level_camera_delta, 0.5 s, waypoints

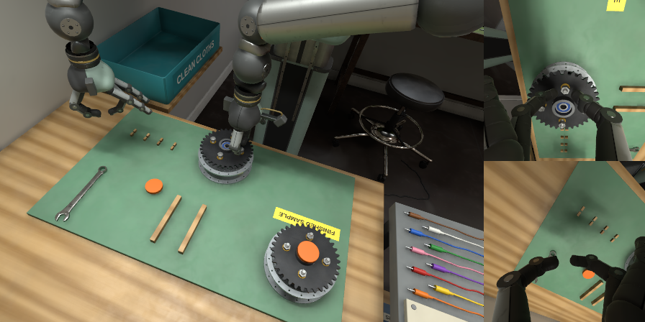R -295 482 534, 0 100 0, 94 -1 35, 15, tips 0 -17 129, 23 102 129, 0 16 131, -23 102 129. L 50 516 496, 1 100 0, -39 0 -92, 21, tips 0 20 145, 23 -103 129, 0 -18 146, -23 -101 131. Base. Camera 626, 8 76 65, 99 -10 0

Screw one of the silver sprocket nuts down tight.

R501500500500500501501t500500499i500500500m500500500r500499501 L500501500500500501501t500500500i500501500m500500500r500497497 B500500500
